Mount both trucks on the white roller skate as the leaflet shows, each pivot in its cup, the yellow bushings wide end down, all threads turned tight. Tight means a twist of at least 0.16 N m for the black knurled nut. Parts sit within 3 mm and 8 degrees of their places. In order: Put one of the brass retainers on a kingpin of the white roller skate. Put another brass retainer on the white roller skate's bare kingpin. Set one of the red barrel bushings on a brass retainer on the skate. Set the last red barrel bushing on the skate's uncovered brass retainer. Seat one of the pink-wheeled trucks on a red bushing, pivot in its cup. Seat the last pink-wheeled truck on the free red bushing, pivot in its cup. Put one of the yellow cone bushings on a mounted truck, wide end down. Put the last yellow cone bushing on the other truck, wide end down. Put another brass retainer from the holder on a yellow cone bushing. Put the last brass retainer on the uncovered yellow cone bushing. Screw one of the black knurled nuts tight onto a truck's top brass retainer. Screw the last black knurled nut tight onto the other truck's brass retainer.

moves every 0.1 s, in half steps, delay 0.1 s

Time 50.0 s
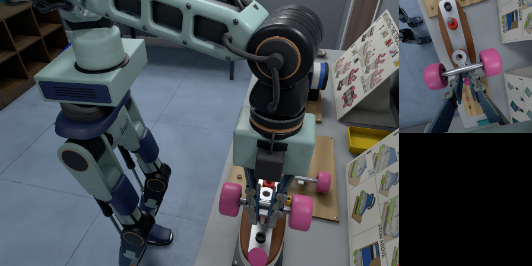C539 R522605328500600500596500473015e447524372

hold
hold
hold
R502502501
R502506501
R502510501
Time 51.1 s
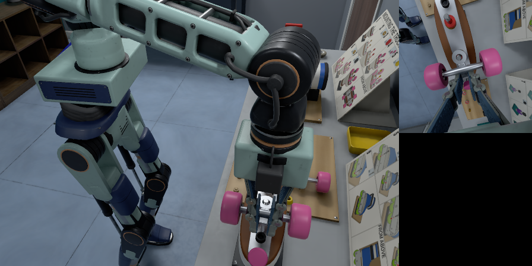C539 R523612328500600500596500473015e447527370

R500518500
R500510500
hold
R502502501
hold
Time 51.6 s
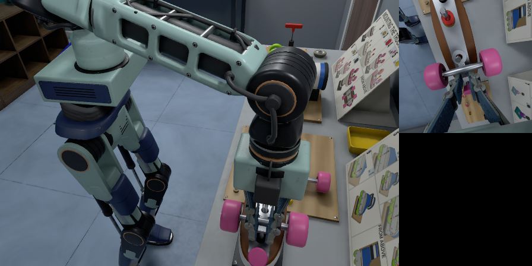C539 R523616328500600500596500473015e448528370

hold
R500500500500500500513
hold
hold
hold
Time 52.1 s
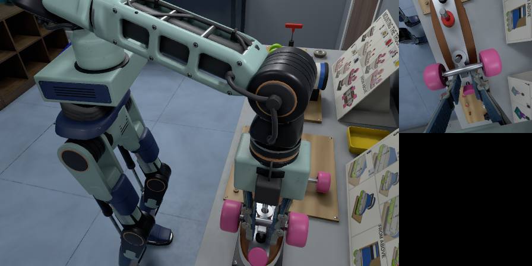C539 R523616328500600500596500473028e448528370

R500496500
R500486500
R503470504
R505454509
R516446527
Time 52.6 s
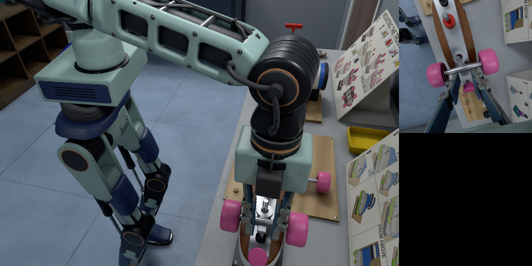C539 R523610329500600500596500473028e448525371

R529448551
R542456569
R550468581
R552486587
R554500590
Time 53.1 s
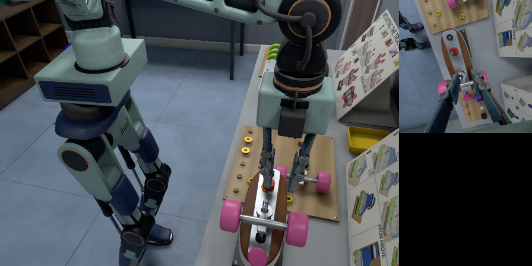C539 R533600345500600500596500473028e451518375

R554516588
R554530588
R550542581
R546552580
R543560572
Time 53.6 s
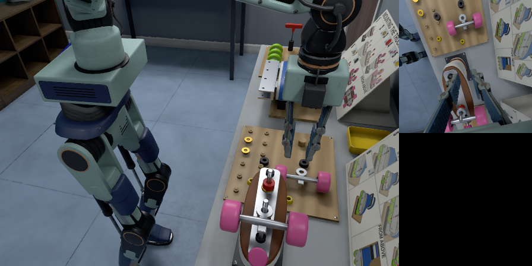C539 R547607369500600500596500473028e462517380

R541568568
R539574563
R536578559
R531582550
R527586546
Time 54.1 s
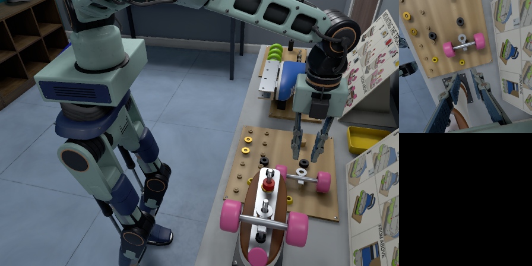C539 R559630388499600500596501473028e478528384

R522584537
R516578527
R510562516
R505550509
R501536503
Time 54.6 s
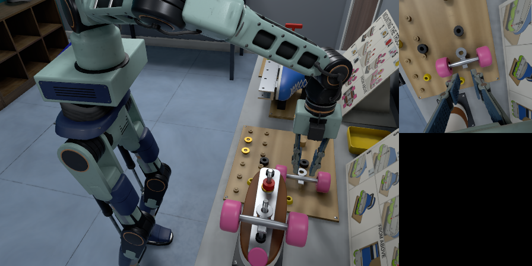C539 R563649395499600500596501473028e486539385

R500524500
R500514500
R500506500
R500502500
hold
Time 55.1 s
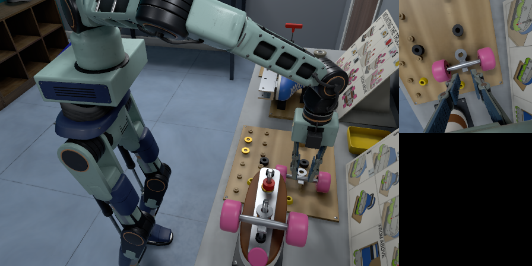C539 R563653395500600500596500473028e486541385

hold
R501510498
R503520499
R502532501
R500536500
R498530499
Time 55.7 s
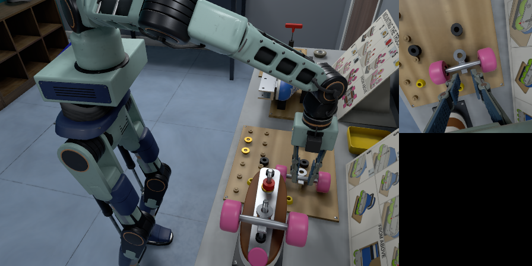C539 R563657395500600500596500473028e487544385

R500518500
R500510500
R500504500
hold
hold
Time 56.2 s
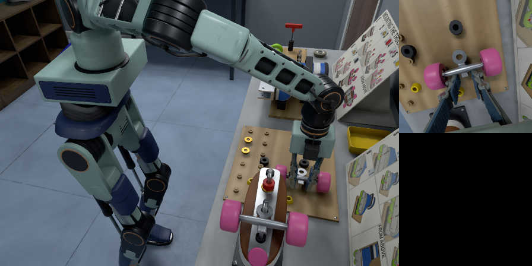C539 R563662395500600500596500473028e488547386

R502500501500498500472
hold
R500500500
hold
hold
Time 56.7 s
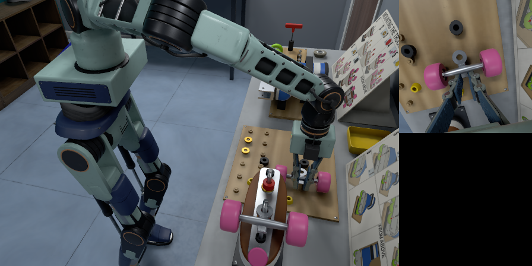C539 R563662395500600500596500474015e488547386

hold
hold
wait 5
R501490498
R501480498
R500460500500496500500
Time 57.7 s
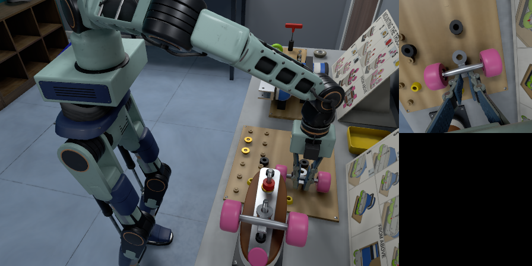C539 R563660395500600500596500474015e488546386

R497444501500490500500
R496424498500476500500
R495412496500462500500
R490406493500444500500
R487404490500430500500
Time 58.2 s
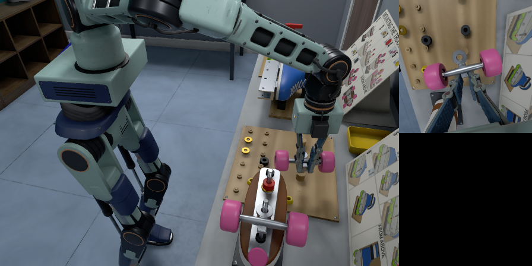C539 R562642394501600499600499497015e484537384

R483406485501420503500
R478406481501412503500
R472410475501408503500
R465414470500408500500
R460420463500406500500e444482478
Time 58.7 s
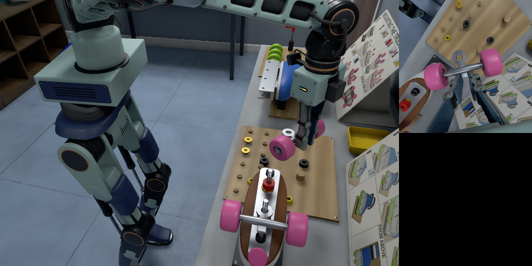C539 R556617389500600500571500571015e473526381

R452428457499408502500e444488478
R447438453499408502500e442492477
R444446451499406502500
R448456455501408503500
R455464461501408503500
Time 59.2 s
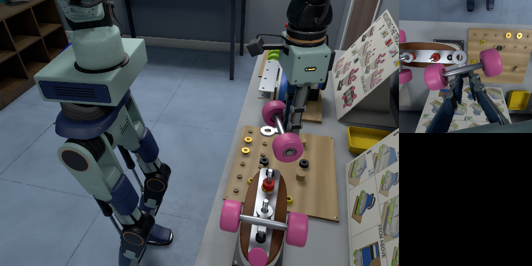C539 R541598375501600500480500598015e453522373

R465472468499406502500
R472480475497406501500
R481496484499414502500e484522488
R489510490499422502500e493532486
R495528496499438502500e500522491
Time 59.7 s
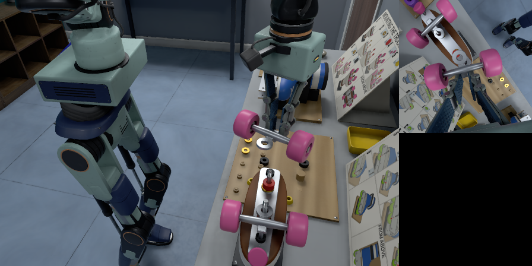C539 R534594370500600500417500556015e446526370

R500540500500454500500e501504498
R502542501498470499500
R500532500498484499500
R500522500500492500500
R500514500
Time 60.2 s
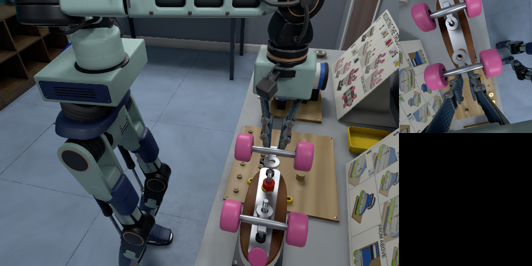C539 R534604369500600500404500527015e446530369

R500506500e501492503
R499502502e501482507
hold
hold
hold
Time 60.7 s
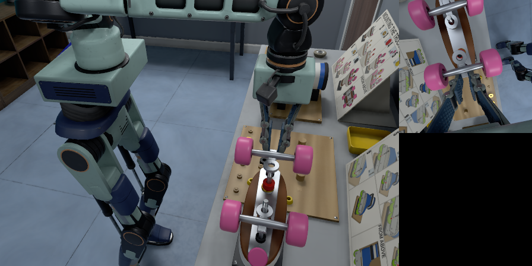C539 R534606369500600500404500526015e446529369

R499502497
R499506497
R499510497
R499512497
R500520500
R500528500e504498502
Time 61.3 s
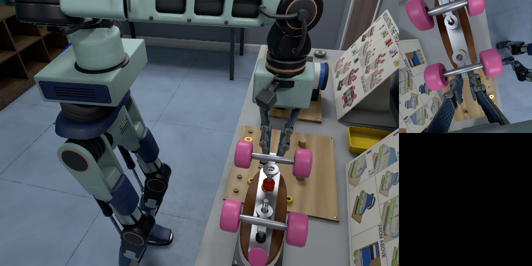C539 R534608369500600500404500526015e446530369

R500528500e505492504
R500524500e503492504
R500518500
R500512500
hold
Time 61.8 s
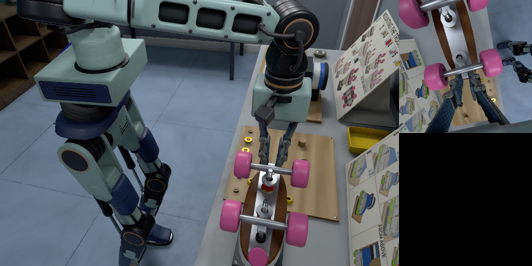C539 R534615369500600500404500526015e447529369

R500502500
hold
hold
R500502500500500500513
hold
R500500500
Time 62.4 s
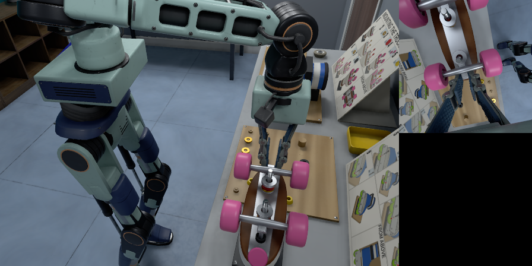C539 R534616369500600500404500526022e447530369

hold
R500494500
R500484500
R498472504500498500500
R498464513500494500500
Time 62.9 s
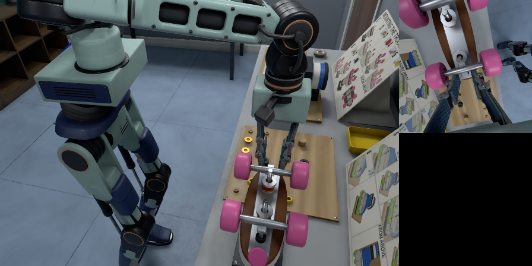C539 R534614369500600500403500526028e447528370

R498470528500484500500
R497490547500470500500
R496520564500458500512
R494550573500450500500
R493576574500444500500e520522496
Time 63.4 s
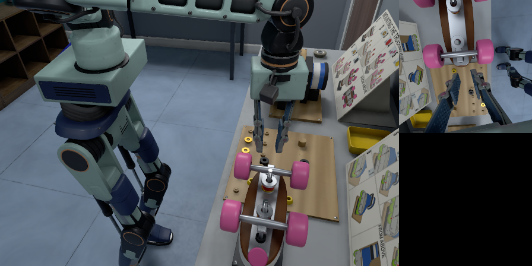C539 R533612381501600499400500500034e447527370

R494590564500444500500e527518500
R496596556500444500500e534516503
R496600551502444501500e539516506
R496596545502446501500e544512510
R496586536500448500500e539520507
